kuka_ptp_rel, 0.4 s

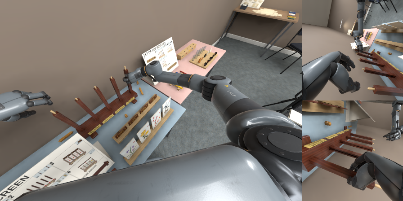R joints 59 36 -76 60 -21 38 8, 686 34 225, 71 53 -47, -60 80 -2, 16, tips 17 31 123, 25 63 124, 6 63 124, -14 43 56. L joints -49 61 50 128 -70 49 107, 398 353 399, 56 10 -82, -49 84 -23, 44, tips 16 -16 123, 26 -77 125, 6 -77 125, -13 -41 67. Torso joints 757. Base. Head -12 55. Camera 121 -15 721, 56 -12 -82, -21 -98 0

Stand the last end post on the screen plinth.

R: PTP_REL {A1 -0.08, A2 -0.28, A3 -0.01, A4 -0.37, A5 0.06, A6 0.07, A7 -0.20}
R: GRIP(2.7)
R: SET_thumb({thumb_x -4.6, thumb_y -33.1, thumb_z 14.0})
R: SET_index({index_x 1.0, index_y 18.0, index_z 6.1})
R: SET_middle({middle_x 0.0, middle_y 17.8, middle_z 7.9})
L: GRIP(44.7)
